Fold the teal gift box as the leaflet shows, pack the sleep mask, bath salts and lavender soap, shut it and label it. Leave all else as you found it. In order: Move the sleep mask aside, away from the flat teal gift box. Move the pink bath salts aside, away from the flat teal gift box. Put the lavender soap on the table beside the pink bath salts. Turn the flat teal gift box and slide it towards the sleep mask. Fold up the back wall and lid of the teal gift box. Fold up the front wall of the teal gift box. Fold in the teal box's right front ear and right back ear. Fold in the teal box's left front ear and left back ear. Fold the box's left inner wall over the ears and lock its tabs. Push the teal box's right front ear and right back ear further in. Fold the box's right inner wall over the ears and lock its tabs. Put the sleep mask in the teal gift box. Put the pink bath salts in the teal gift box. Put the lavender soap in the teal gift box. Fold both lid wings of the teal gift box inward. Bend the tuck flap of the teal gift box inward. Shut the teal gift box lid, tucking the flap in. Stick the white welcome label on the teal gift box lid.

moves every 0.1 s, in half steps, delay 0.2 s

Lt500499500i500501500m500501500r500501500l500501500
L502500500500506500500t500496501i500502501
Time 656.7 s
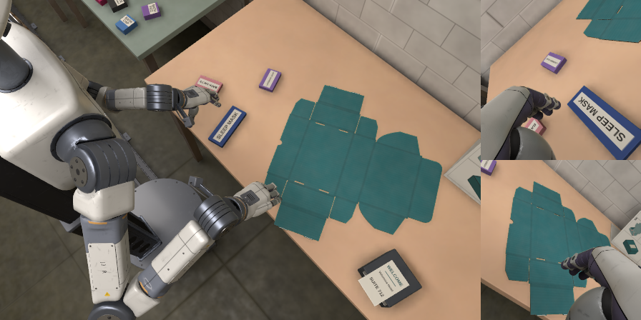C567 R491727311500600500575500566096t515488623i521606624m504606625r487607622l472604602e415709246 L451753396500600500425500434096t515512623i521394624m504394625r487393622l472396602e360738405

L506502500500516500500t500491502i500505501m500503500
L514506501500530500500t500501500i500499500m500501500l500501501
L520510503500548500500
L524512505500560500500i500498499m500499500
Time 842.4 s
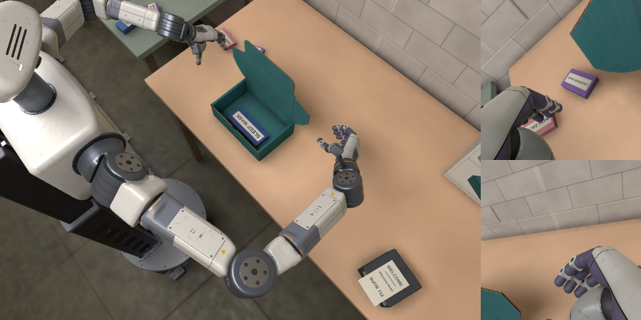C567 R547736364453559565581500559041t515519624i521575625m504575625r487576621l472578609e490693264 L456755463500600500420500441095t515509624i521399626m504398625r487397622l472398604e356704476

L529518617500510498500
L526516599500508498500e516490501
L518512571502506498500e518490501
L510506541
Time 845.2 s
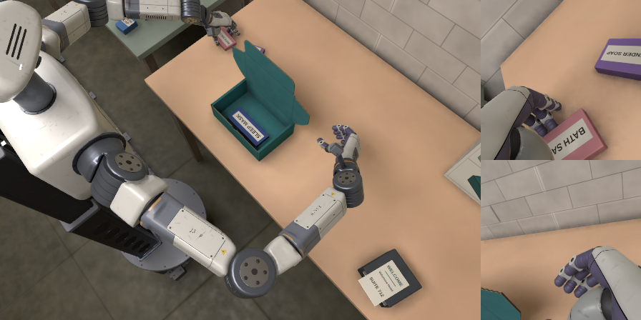C567 R547736364453559565581500559041t515519624i521575625m504575625r487576621l472578609e490693264 L464778495500600500415501447065t516489625i521397625m504422626r488421622l472422609e363710472

Lt500486499m500507499
Lt499487498i500505501m501512498r500503500l500502500
Li500503500l500503500
L500496500m501513497
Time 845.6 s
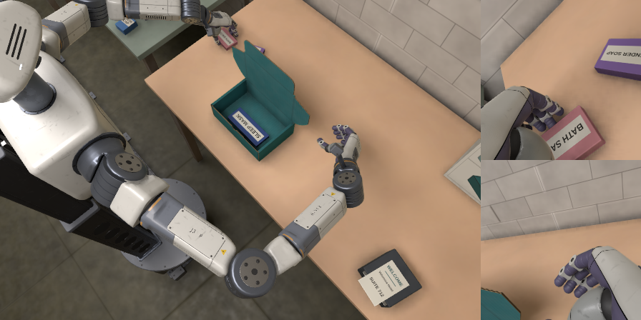C567 R547736364453559565581500559041t515519624i521575625m504575625r487576621l472578609e490693264 L464778495501600500415501447055t516483624i521406627m503419626r488414622l472412609e363710472

L500488500
L500474498
L498460492500498500500
L490450475e483476513
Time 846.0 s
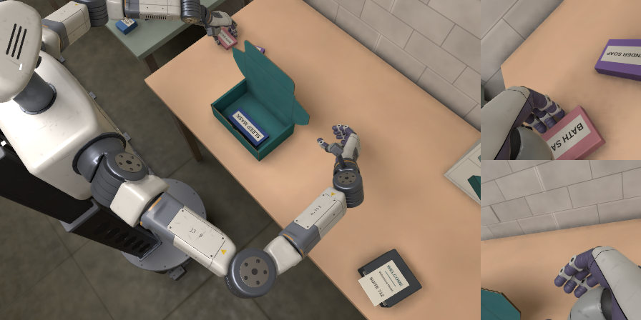C567 R547736364453559565581500559041t515519624i521575625m504575625r487576621l472578609e490693264 L464777495500600500415501447054t516483624i521409627m504419626r488417622l472415609e362709473

L481446451500498500500
L470448426500496500500
L460452402
L455454390500494502500
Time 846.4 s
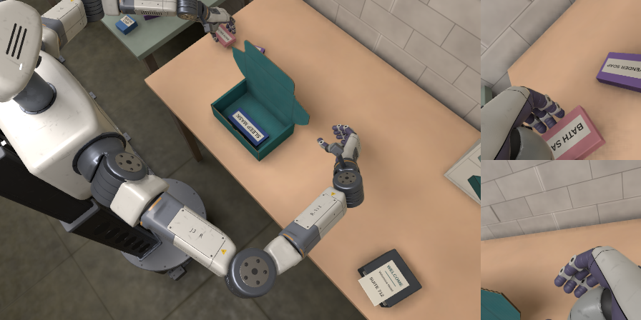C567 R547736364453559565581500559041t515519624i521575625m504575625r487576621l472578609e490693264 L461768488501600500416501446054t516483624i521409627m504419626r488417622l472415609e357705475

L453454387500494502500e474494506
L455454384e486496503
L457456388498496500500e498498500
L473462387498494502500e524510495
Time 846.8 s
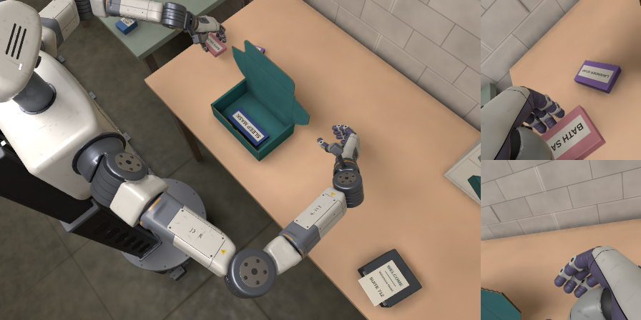C567 R547736364453559565581500559041t515519624i521575625m504575625r487576621l472578609e490693264 L453758467501600501418501443054t516483624i521409627m504419626r488417622l472415609e351705476

L498472390498494502500e555516489
L532482390500494502500e591524479
L560492394500494500500t498487498i500501500m501514497r500501500e614526465
L576496395500494500500e627526452
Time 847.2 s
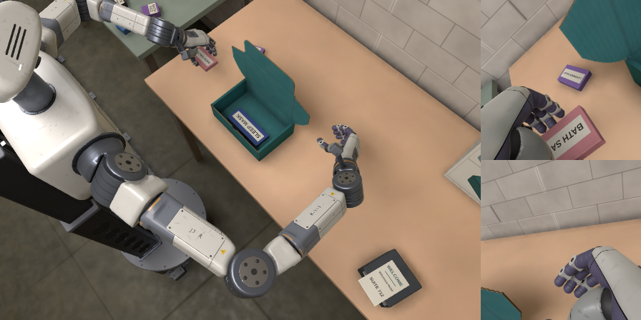C567 R547736364453559565581500559041t515519624i521575625m504575625r487576621l472578609e490693264 L449751446500600500420501440054t516483624i521409627m504419626r488417622l472415609e360707474

L582500397498494502500e627522442
L582504397500494502500e622520433
L582508399500494500500e614518423
L577522405e596518422
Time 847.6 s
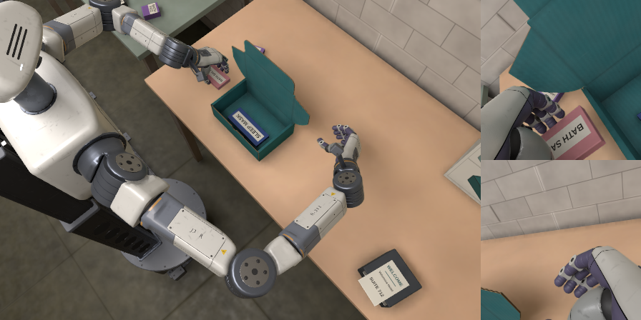C567 R547736364453559565581500559041t515519624i521575625m504575625r487576621l472578609e490693264 L462751428500600500422500437054t516483624i521410627m504419626r488418622l472415609e379711467

L565538420e572520428
L549558441e545526441
L530574464e518530459
L513578485e500530474
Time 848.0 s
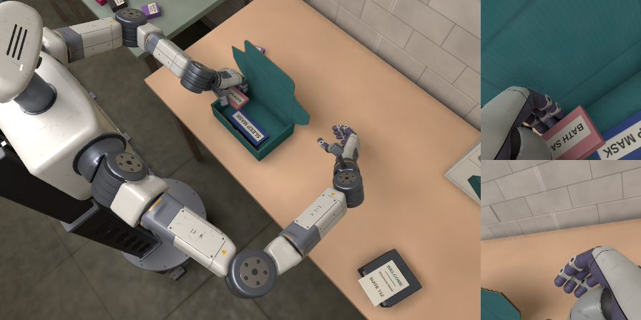C567 R547736364453559565581500559041t515519624i521575625m504575625r487576621l472578609e490693264 L477755410499600500424500435054t516483624i521410627m504419626r488418622l472415609e398715452

L504570496e491526484
L500552500e491520490
L500534500
L500516502
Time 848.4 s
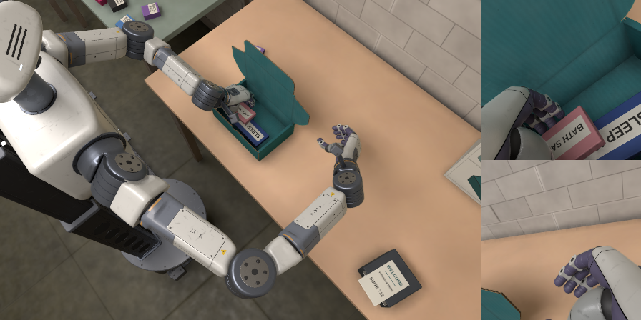C567 R547736364453559565581500559041t515519624i521575625m504575625r487576621l472578609e490693264 L481769405500600500424500435054t516483624i521410627m504419626r488418622l472415609e400720445

hold
hold
L500500500
hold
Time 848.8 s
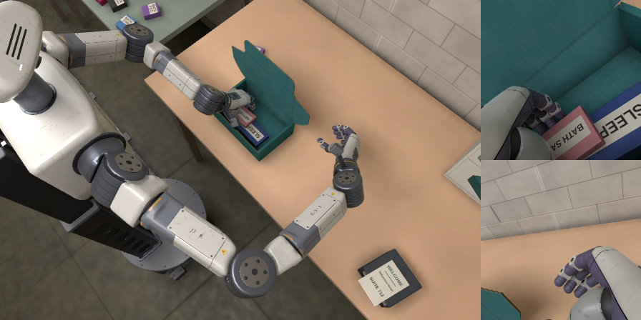C567 R547736364453559565581500559041t515519624i521575625m504575625r487576621l472578609e490693264 L481774405500600500424500435054t516483624i521410627m504419626r488418622l472415609e399722445

L500500500500498500500t499490499m500510498
L500502500t500497500m500504500
Lt500501500i500499500m500499500r500499500l500499500
Lt500503500i500496500m500497500r500496500l501500501
Lt500504500i500495500m500495500r500494500l500495499
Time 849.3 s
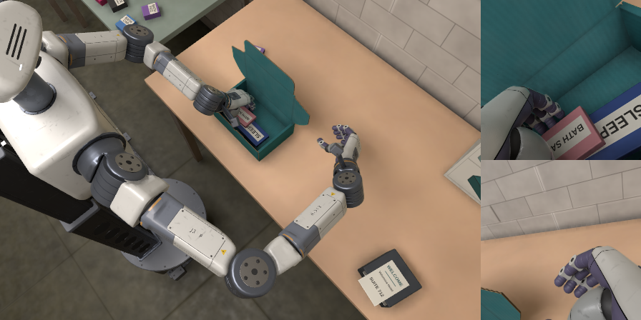C567 R547736364453559565581500559041t515519624i521575625m504575625r487576621l472578609e490693264 L481774405500600500425500434056t516485625i521410627m504418626r488418622l472415609e399722444

L500502500t500519499i500491498m500484499r500487500l500489497
Lt499516500i500491498m500487499
Li500494499m500493500
Lt500502500i500500499m500499500
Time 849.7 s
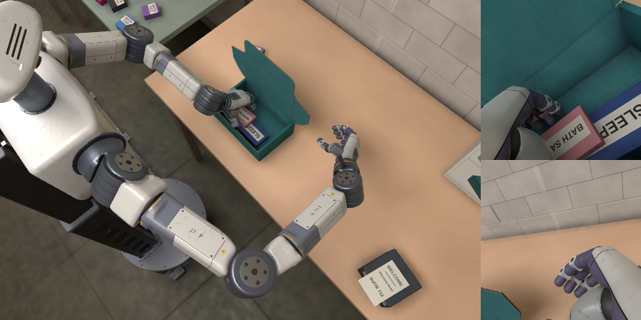C567 R547736364453559565581500559041t515519624i521575625m504575625r487576621l472578609e490693264 L481774405500600500425500434082t515500624i521400626m504405625r487405622l472405607e399722444

L500494500t500506500i500498499m500494500r500493500l500494497
L500484500i500498500
L500464500l500496498
L498438498t500501500
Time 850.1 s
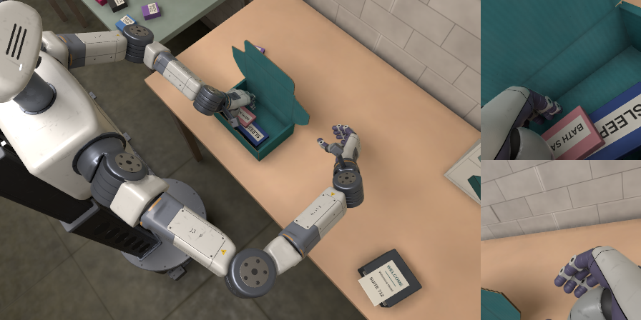C567 R547736364453559565581500559041t515519624i521575625m504575625r487576621l472578609e490693264 L481774405500600500425500434090t515506625i521401626m504400626r487400622l472400605e399722444

L490420503e507468522
L479414513e500464532
L460428534t500501500e477470545
L439452558e447480561
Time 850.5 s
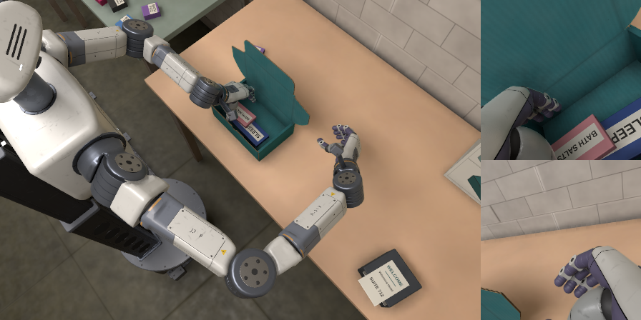C567 R547736364453559565581500559041t515519624i521575625m504575625r487576621l472578609e490693264 L480761406500600500425500434095t515507624i521398625m504398625r487397622l472398604e401719446

L422472579e420486573
L413488589e402490574
L413492593500502500500e390486571
L413494593500504500500e382480565
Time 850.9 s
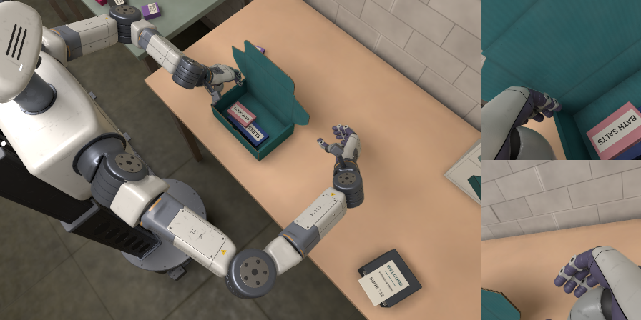C567 R547736364453559565581500559041t515519624i521575625m504575625r487576621l472578609e490693264 L467752417500600500425501434096t515509624i521398625m504398625r487397622l472398604e392714458

L423496593500514502500e377470559
L437498592500530502500e373460552
L455500589500550502500e372450544
L469504588500566500500
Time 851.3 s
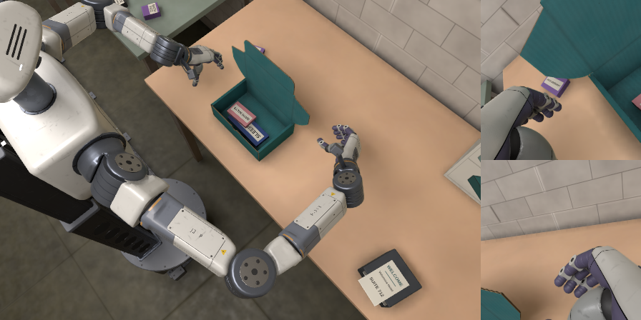C567 R547736364453559565581500559041t515519624i521575625m504575625r487576621l472578609e490693264 L451751436500600500421500439096t515509624i521398625m504398625r487397622l472398604e369710471

L483506587498574500500
L499506590498578500500
L521506589500574500500e485452513
L545508589500568498500e527464510
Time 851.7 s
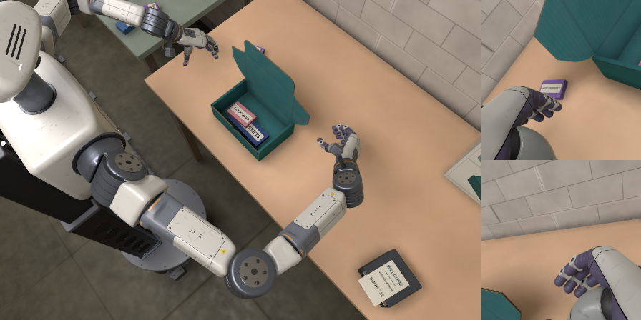C567 R547736364453559565581500559041t515519624i521575625m504575625r487576621l472578609e490693264 L446752452499600500402499479096t515509624i521398625m504398625r487397622l472398604e346700477

L565510584500562498500e560490502
L582512573500556498500e594512492
L597514554500546498500
L610518528500530500500
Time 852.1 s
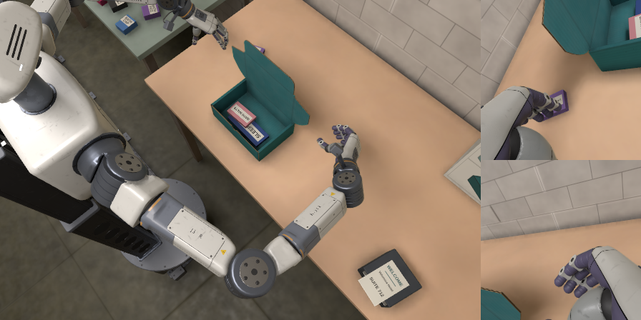C567 R547736364453559565581500559041t515519624i521575625m504575625r487576621l472578609e490693264 L455754470500600500403500524096t515509624i521398625m504398625r487397622l472398604e349694479

L617520505502516500500
L618520491
L607518488
L584514489
